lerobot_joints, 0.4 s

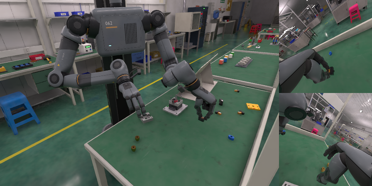R joints 8 35 -57 125 -24 -74 79, 468 -49 791, 29 13 -95, 95 -10 28, 61, tips 17 8 124, 27 85 125, 6 85 125, -13 40 67. L joints 17 17 -29 97 -13 -96 78, 573 216 753, 1 0 -100, -66 -75 0, 0, tips 16 -36 124, 24 -57 125, 6 -45 64, -14 -42 57. Torso joints 583. Base. Camera 994 -232 1163, -84 30 -46, 36 93 -5
{"right_j1.pos": 7.8, "right_j2.pos": 34.7, "right_j3.pos": -56.9, "right_j4.pos": 124.7, "right_j5.pos": -24.0, "right_j6.pos": -73.5, "right_j7.pos": 78.5, "right_grip.pos": 63, "right_thumb_x.pos": 16.8, "right_thumb_y.pos": 7.8, "right_thumb_z.pos": 123.6, "right_index_x.pos": 27.1, "right_index_y.pos": 85.2, "right_index_z.pos": 124.8, "right_middle_x.pos": 5.6, "right_middle_y.pos": 85.2, "right_middle_z.pos": 124.7, "right_ring_x.pos": -13.1, "right_ring_y.pos": 40.3, "right_ring_z.pos": 66.5, "left_j1.pos": 16.7, "left_j2.pos": 17.3, "left_j3.pos": -28.6, "left_j4.pos": 97.1, "left_j5.pos": -13.5, "left_j6.pos": -95.8, "left_j7.pos": 78.3, "left_grip.pos": 0, "left_thumb_x.pos": 15.8, "left_thumb_y.pos": -35.5, "left_thumb_z.pos": 123.8, "left_index_x.pos": 24.3, "left_index_y.pos": -56.7, "left_index_z.pos": 125.4, "left_middle_x.pos": 5.6, "left_middle_y.pos": -45.1, "left_middle_z.pos": 63.8, "left_ring_x.pos": -13.5, "left_ring_y.pos": -42.4, "left_ring_z.pos": 56.8, "t1.pos": 583.0, "forward.pos": 0.0, "left.pos": 0.0, "turn_left.pos": 0.0}

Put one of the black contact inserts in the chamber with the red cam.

{"right_j1.pos": 7.8, "right_j2.pos": 34.7, "right_j3.pos": -56.8, "right_j4.pos": 124.5, "right_j5.pos": -24.0, "right_j6.pos": -73.3, "right_j7.pos": 78.7, "right_grip.pos": 64, "right_thumb_x.pos": 16.7, "right_thumb_y.pos": 7.9, "right_thumb_z.pos": 123.6, "right_index_x.pos": 26.6, "right_index_y.pos": 85.4, "right_index_z.pos": 124.8, "right_middle_x.pos": 5.6, "right_middle_y.pos": 85.4, "right_middle_z.pos": 124.8, "right_ring_x.pos": -13.3, "right_ring_y.pos": 40.2, "right_ring_z.pos": 65.8, "left_j1.pos": 3.8, "left_j2.pos": 19.7, "left_j3.pos": -30.3, "left_j4.pos": 116.9, "left_j5.pos": -18.1, "left_j6.pos": -104.2, "left_j7.pos": 77.7, "left_grip.pos": 0, "left_thumb_x.pos": 17.7, "left_thumb_y.pos": -44.3, "left_thumb_z.pos": 121.7, "left_index_x.pos": 23.3, "left_index_y.pos": -47.7, "left_index_z.pos": 122.3, "left_middle_x.pos": 5.6, "left_middle_y.pos": -45.1, "left_middle_z.pos": 63.7, "left_ring_x.pos": -13.3, "left_ring_y.pos": -41.6, "left_ring_z.pos": 57.3, "t1.pos": 582.6, "forward.pos": -0.2, "left.pos": 0.0, "turn_left.pos": 0.0}
